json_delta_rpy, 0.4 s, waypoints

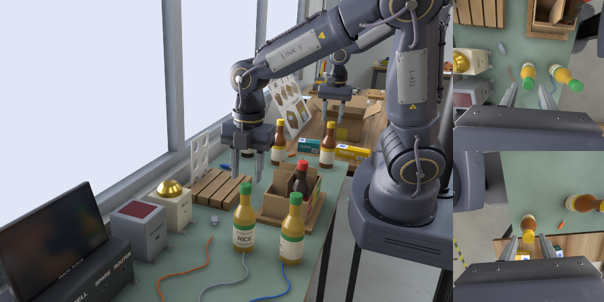R 292 -294 187, 0 0 -100, 100 0 0, 44. L 392 302 199, 0 0 -100, -100 0 0, 44. Base. Camera 134 1017 555, 37 -85 -37, -92 -40 2

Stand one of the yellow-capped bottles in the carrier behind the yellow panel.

{"right": {"position": {"x": 0.3, "y": -0.2, "z": -27.5}, "rotation": {"roll": -0.1, "pitch": -0.1, "yaw": 0.0}}, "left": {"position": {"x": -0.1, "y": -0.1, "z": 0.1}}}
